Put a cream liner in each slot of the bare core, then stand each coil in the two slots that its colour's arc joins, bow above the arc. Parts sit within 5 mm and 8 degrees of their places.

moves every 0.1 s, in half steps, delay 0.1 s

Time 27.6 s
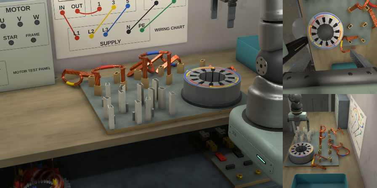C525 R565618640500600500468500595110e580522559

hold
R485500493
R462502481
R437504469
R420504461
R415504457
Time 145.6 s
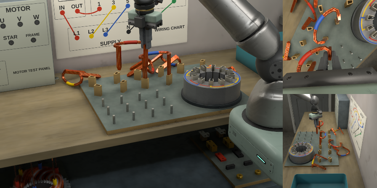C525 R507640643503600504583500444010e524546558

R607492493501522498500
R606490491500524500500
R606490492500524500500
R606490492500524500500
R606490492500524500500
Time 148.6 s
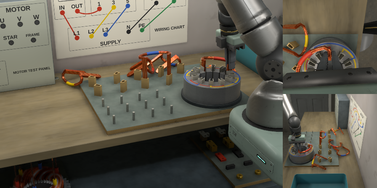C525 R575659638508600504541501409010e538541575

hold
hold
hold
R498508499500498500510
R498508499500498500509
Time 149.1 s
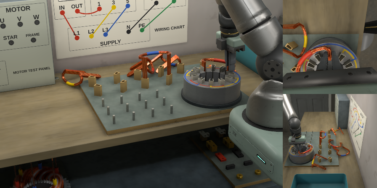C525 R575660638507600504540501408010e539542576

hold
hold
R500488500
R500468500
R484456516502500507504
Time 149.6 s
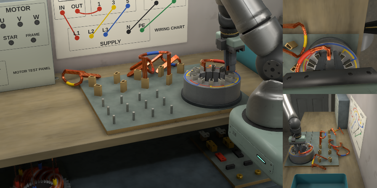C525 R575658638507600504541501409019e539541574

R458456545503500518500
R437468570504498527500
R426486583505496531500
R423500586506496533500
R422508590506498533500e509532562
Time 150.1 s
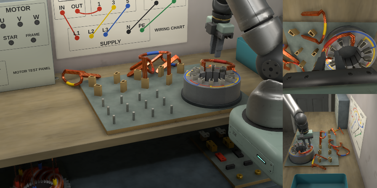C525 R560651653487599507541512410023e544540578

R423510588506498533500e506540565
R423512588506498533500
R423512588505498535500
R423512588505498537500
R423512588505496537500
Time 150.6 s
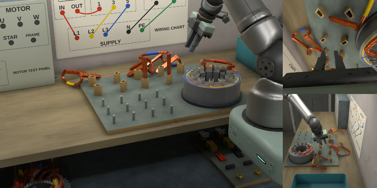C525 R539654678457590510537528411023e546550596

R423510588507496536500
R421520579505498535500
R418534564505498535500
R424544545504500527500
R438548524
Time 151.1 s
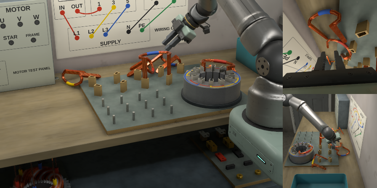C525 R516661699429570512527543414023e551571615

R457538509
R480520502
hold
hold
hold
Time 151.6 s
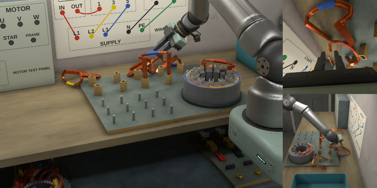C525 R510666700429569513527543414023e550576617

R487514502
R473528504e484528505
R469532505
R472526503
R475522505501500503500
